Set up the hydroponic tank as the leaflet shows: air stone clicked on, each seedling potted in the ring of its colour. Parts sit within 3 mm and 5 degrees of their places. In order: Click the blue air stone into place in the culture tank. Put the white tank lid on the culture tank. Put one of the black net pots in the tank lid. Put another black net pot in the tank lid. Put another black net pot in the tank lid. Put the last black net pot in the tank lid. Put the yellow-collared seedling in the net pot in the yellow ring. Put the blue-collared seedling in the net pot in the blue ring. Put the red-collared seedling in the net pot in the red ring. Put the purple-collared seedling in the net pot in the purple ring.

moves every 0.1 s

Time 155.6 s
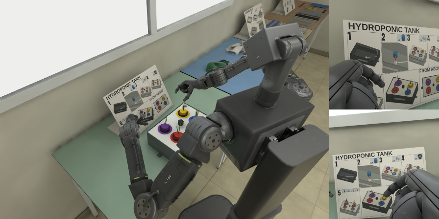C543 R521660446439571464449500586041t512503604i512576605m505536562r492534555l482533550e626624478 L471686428551564557574500433041t513498605i512424606m505464562r492466555l482467550e490680319

hold
hold
hold
hold
R501499499
done
